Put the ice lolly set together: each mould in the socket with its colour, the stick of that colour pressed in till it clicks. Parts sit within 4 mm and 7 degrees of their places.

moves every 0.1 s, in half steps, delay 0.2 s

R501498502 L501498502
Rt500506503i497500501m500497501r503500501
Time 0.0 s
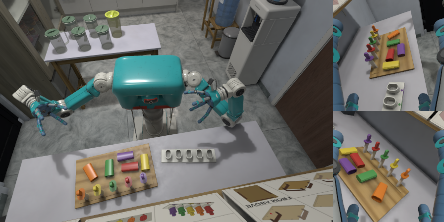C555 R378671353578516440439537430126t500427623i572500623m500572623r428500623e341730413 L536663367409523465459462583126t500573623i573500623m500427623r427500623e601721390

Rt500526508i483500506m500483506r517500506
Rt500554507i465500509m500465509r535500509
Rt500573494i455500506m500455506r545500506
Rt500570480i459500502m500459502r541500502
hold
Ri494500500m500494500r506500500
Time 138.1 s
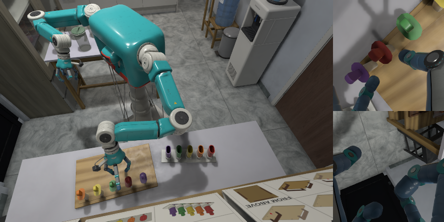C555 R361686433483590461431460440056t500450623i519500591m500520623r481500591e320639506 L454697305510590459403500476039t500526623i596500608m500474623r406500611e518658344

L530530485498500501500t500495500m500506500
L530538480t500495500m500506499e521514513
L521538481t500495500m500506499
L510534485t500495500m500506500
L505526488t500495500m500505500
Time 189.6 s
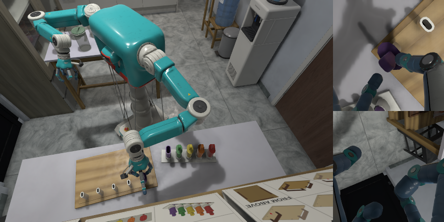C555 R361686432483590461431460440056t500450623i519500591m500520623r481500591e320640506 L478707304507596472403500476024t500519623i596500609m500481623r404500609e537655354

Lt500496500m500505500
Lt500496500m500505500
Lt500496500m500505500
Lt500496500m500506500
Lt500499500m500502499
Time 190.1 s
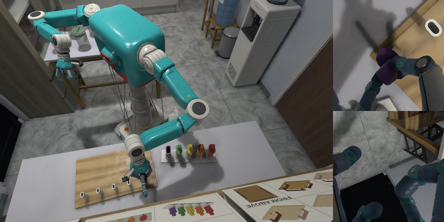C555 R361686432483590461431460440056t500450623i519500591m500520623r481500591e320640506 L478710303507596472403500476011t500513623i596500609m500488624r404500609e537656354

Lt500489493i498500502m500517489r502500502
Lt500479485i496500503m500530475r505500504
Lt500472478i495500504m500537464
L500496500t500474479i495500504r505500504
L500484500t500474479i495500504m500536466r505500504
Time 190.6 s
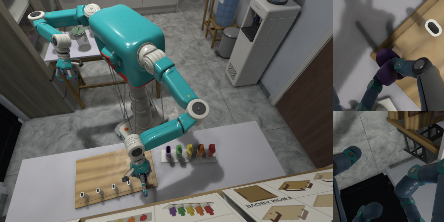C555 R361686432483590461431460440056t500450623i519500591m500520623r481500591e320640506 L478710303507596472403500476006t500510622i592500611m500491622r408500612e537656354

L501468502i495500504r505500504
L501448502t500475480i494500504r506500504
L503434501i494500504r506500504
L509420508500504500500i494500503r506500504e510458501
L519416521502506499500i494500503r505500503e523456512
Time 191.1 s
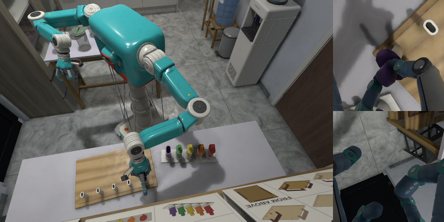C555 R361686432483590461431460440056t500450623i519500591m500520623r481500591e320640506 L478702303507596471403500476005t500510622i586500617m500491622r414500617e538651354

L536432542503510501500i494500503e540476530
L553450559501512502500i494500503e556508548
L565470571500512500500e563534561
L568480574500512500500r501500501e564536569
L569490575500512500500e564528578
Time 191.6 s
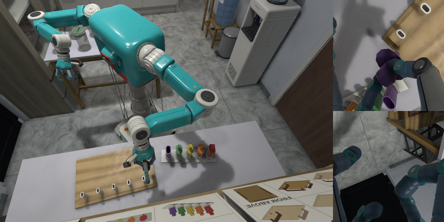C555 R361686432483590461431460440056t500450623i519500591m500520623r481500591e320640506 L487685313504596472401499484005t500510622i577500621m500491622r420500620e549648363

L568496576500512500500e561512585
L563506572502512499500r498500499e555516586
L555510563501512497500r497500498
L540516544499508498500r496500498
L521518525500506500500
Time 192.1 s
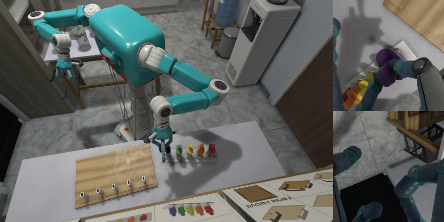C555 R361686432483590461431460440056t500450623i519500591m500520623r481500591e320640506 L505685334501596471400500496005t500510622i575500622m500491622r418500620e564655385

L508512509
hold
hold
hold
L500512500502500499500
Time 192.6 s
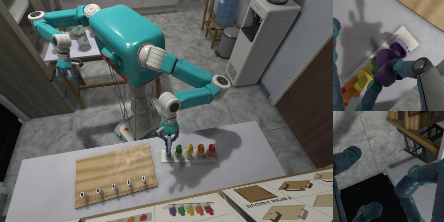C555 R361686432483590461431460440056t500450623i519500591m500520623r481500591e320640506 L508688337500596471400500499005t500510622i575500622m500491622r416500618e566658391

L500526500502500496500
L500538500501500495500
L500546500
L501550502
L501550502500500500500
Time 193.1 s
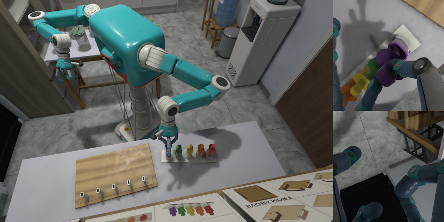C555 R361686432483590461431460440056t500450623i519500591m500520623r481500591e320640506 L508697337503596472400503499005t500510622i575500622m500491622r416500618e566659391

L500544500
L501540502
L503538501
L501532502
L501524502
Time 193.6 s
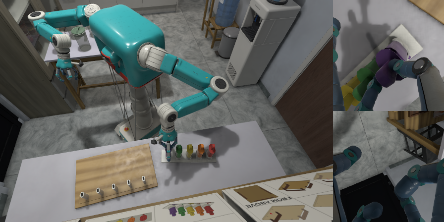C555 R361686433483590461431460440056t500450623i519500591m500520623r481500591e320640506 L508707337503596472400503499005t500509621i575500622m500491622r416500618e565662393

L500518500
L503518501
hold
hold
L502502499
L502490499
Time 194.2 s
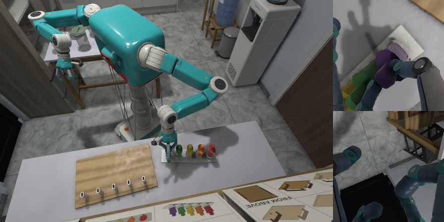C555 R361686433483590461431460440056t500450623i519500591m500520623r481500591e320640506 L508709337503596471400503499005t500509621i575500622m500491622r416500618e565663394

L502482499
L500476500
L499482503
hold
hold
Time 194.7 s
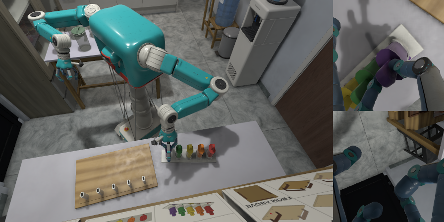C555 R361686433483590461431460440056t500450623i519500591m500520623r481500591e320640506 L508706337503596472400503499005t500510621i575500622m500491622r416500618e565662393

hold
L500506500
L500514500
L500514500
L501510502
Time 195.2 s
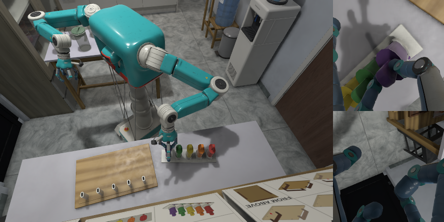C555 R361686432483590461431460440056t500450623i519500591m500520623r481500591e320640506 L508708337503596472400503499005t500510621i575500622m500491622r416500618e565662393

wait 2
L502502499
hold
Lt500480486m500530476
L502500499t500493496m500512494
L502498499t500501500m500499500
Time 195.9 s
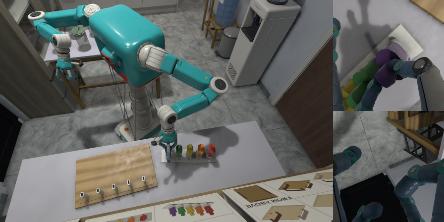C555 R361686433483590461431460440056t500450623i519500591m500520623r481500591e320640506 L508708337503596472400503499006t500510621i575500622m500491622r416500618e565663393

Lt500502500m500498500
L500498500t500502500m500497500
L500486500t500503500m500497500
L500468500t500514501i510500495m500485500r494500496
L497448502i512500494r491500493
L488432500t500509501i514500491
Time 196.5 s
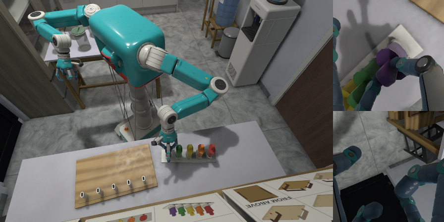C555 R361686432483590461431460440056t500450623i519500591m500520623r481500591e320640506 L508705337503596472400503499018t500517622i577500621m500485623r415500618e565662393

L460426495i512500491r494500495
L430428492i508500494r494500495e466454413
L413436490i506500495e454416402
L407444492i503500497r494500495e444400403
L418452494r497500497
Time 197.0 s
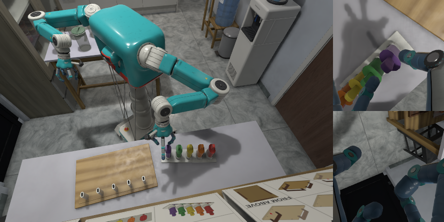C555 R361686432483590461431460440056t500450623i519500591m500520623r481500591e320640506 L497689336503596472400503499039t500526623i594500611m500474623r408500613e559649376

L434462494500500500500i503500497r497500497
L466476497i503500497
L490490499
hold
hold
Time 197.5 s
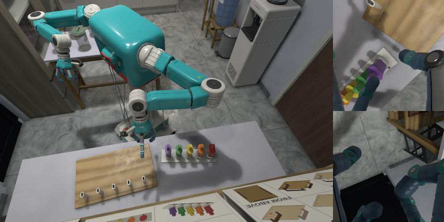C555 R361686432483590461431460440056t500450623i519500591m500520623r481500591e320640506 L480680334504596472400504499039t500526623i593500612m500474623r404500609e549635363

Li505500495
hold
L501498502
Li503500497
Li503500497
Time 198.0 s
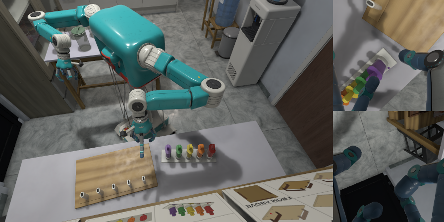C555 R361686432483590461431460440056t500450623i519500591m500520623r481500591e320640506 L480680334503596472400503499039t500526623i593500611m500474623r404500608e549635363

hold
hold
hold
hold
hold
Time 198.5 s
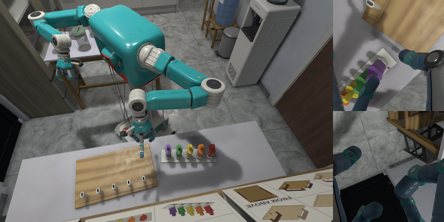C555 R361686432483590461431460440056t500450623i519500591m500520623r481500591e320640506 L480680334503596472400503499039t500526623i593500612m500474623r404500608e549635363

hold
hold
hold
hold
hold
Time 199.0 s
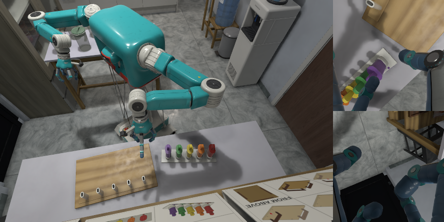C555 R361686432483590461431460440056t500450623i519500591m500520623r481500591e320640506 L480680334503596472400503499039t500526623i593500612m500474623r404500608e549635363

done
